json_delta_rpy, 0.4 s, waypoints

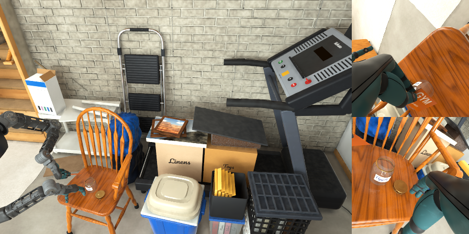R 542 2 611, 0 0 -100, 64 76 0, 91, tips 15 -7 125, 21 100 126, 4 100 125, -13 101 122. L 419 160 630, 51 57 -64, -28 82 50, 0, tips 15 -40 124, 17 -51 125, 6 -45 63, -10 -42 56. Base. Camera 1372 -889 1931, -13 81 -57, 99 14 -2

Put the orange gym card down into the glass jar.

{"right": {"position": {"x": 0.3, "y": -0.6, "z": -0.1}, "rotation": {"roll": -0.1, "pitch": -0.2, "yaw": 0.0}, "grip": 0.96, "thumb": {"thumb_x": 0.7, "thumb_y": -0.7, "thumb_z": 0.0}, "index": {"index_x": -0.1, "index_y": 0.6, "index_z": 0.2}, "middle": {"middle_x": 0.0, "middle_y": 0.2, "middle_z": 0.0}, "ring": {"ring_x": 0.0, "ring_y": 0.0, "ring_z": -0.3}}, "left": {"position": {"x": 52.6, "y": 2.9, "z": 28.6}, "rotation": {"roll": -21.7, "pitch": 8.5, "yaw": 20.4}, "thumb": {"thumb_x": 1.1, "thumb_y": -10.0, "thumb_z": -3.7}, "index": {"index_x": 1.9, "index_y": 11.8, "index_z": -4.5}, "middle": {"middle_x": 0.0, "middle_y": 0.5, "middle_z": 0.2}, "ring": {"ring_x": 0.0, "ring_y": 0.8, "ring_z": 0.6}}}
